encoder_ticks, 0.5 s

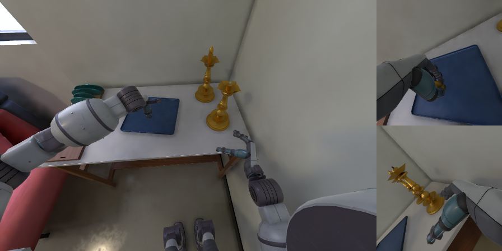R joints -22 8 8 140 4 -27 88, 438 -247 90, 75 57 -35, 58 -81 -8, 119, tips 21 -14 152, 30 130 154, 6 130 155. L joints 70 46 -65 116 27 -84 73, 680 160 82, 0 0 -100, -98 -18 0, 15, tips 22 -39 153, 34 -73 155, 8 -75 155. Torso joints 495. Camera 177 -9 650, 56 -8 -82, -13 -99 0
1796,2142,2139,3646,2099,1740,3054,119,21,-14,152,30,130,154,6,130,155,2839,2573,1309,3369,2356,1087,2876,15,22,-39,153,34,-73,155,8,-75,155,495

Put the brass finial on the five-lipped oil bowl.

1796,2142,2139,3646,2098,1740,3054,119,21,-14,152,30,130,154,6,130,155,2922,2421,1312,3351,2365,879,2965,0,23,-54,148,33,-65,152,8,-67,151,494
